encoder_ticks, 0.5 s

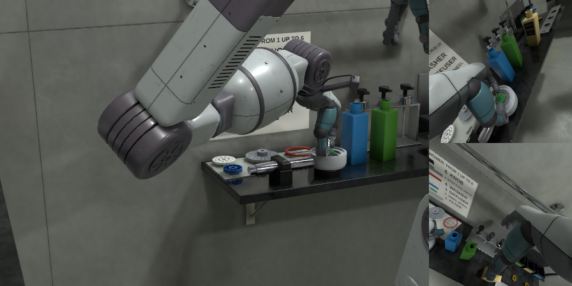R joints 27 56 -18 137 37 -88 46, 528 -278 272, 0 0 -100, 100 0 0, 119, tips 21 -14 152, 30 130 154, 6 130 155. L joints 39 33 -61 118 23 -64 29, 491 -45 51, -1 -3 -100, -76 65 -1, 18, tips 24 -31 133, 25 -85 135, 9 -55 91. Torso joints 541. Camera -813 755 532, 89 -36 -29, -38 -92 -2
2361,2687,1842,3602,2474,1052,2575,119,21,-14,152,30,130,154,6,130,155,2489,2428,1350,3393,2309,1317,2377,18,24,-31,133,25,-85,135,9,-55,91,541

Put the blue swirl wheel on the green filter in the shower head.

2361,2686,1841,3602,2474,1051,2575,119,21,-14,152,30,130,154,6,130,155,2498,2445,1362,3407,2332,1313,2371,23,24,-26,133,24,-90,135,9,-55,92,541
